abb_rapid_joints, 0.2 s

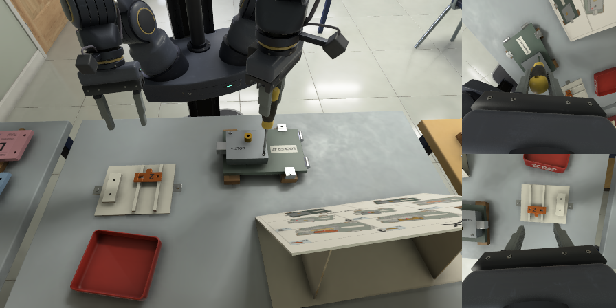R joints 38 4 46 118 140 -45 35, 430 -246 162, 38 -5 -93, -12 -99 0, 60. L joints -16 42 22 61 -33 91 -104, 534 46 230, 2 2 -100, 63 -78 0, 33. Torso joints 422. Base. Camera 870 -126 582, -56 15 -82, 28 96 -2
T_ROB_R: MoveAbsJ [37.7,4.3,45.5,117.8,140.4,-45.2,34.8], vmax, fine, tool0;
T_ROB_R: g_MoveTo 60.4;
T_ROB_L: MoveAbsJ [-15.6,42.2,22.2,61.3,-32.6,90.5,-104.4], vmax, fine, tool0;
T_ROB_L: g_MoveTo 33.2;
Set_torso [421.5];
Set_base [0.0,0.0,0.0];

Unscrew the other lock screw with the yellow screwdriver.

T_ROB_R: MoveAbsJ [37.7,4.2,45.5,117.7,140.6,-45.3,34.7], vmax, fine, tool0;
T_ROB_L: MoveAbsJ [-18.0,42.5,17.5,60.5,-30.0,90.3,-75.9], vmax, fine, tool0;
T_ROB_L: g_MoveTo 23.6;
Set_base [0.1,-0.2,0.0];
